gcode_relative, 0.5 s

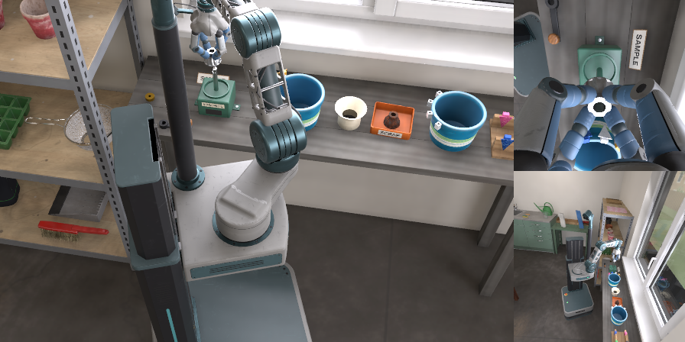R 63 513 225, 0 0 -100, 91 42 0, 18, tips 0 -18 156, 18 0 157, 0 19 157, -19 0 157. Base. Camera -66 -921 1494, 11 61 -79, 98 -19 -1

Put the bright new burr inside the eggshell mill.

G91 G1 X3.2 Y-0.9 Z-6.0 A0.3 B0.2 C-0.4 S3.6
